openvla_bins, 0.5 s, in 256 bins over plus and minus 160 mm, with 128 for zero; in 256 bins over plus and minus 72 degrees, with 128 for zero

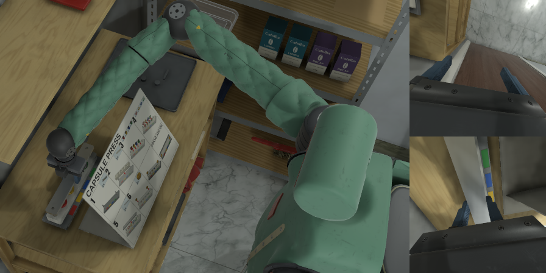R -432 131 1710, -9 54 84, 94 33 -11, 37. L -622 333 1418, -9 54 84, -27 80 -54, 110. Base. Camera 1635, 10 -54 -84

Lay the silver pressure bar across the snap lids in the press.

127 134 137 128 128 128 0 128 128 128 128 128 128 255 128 128 128
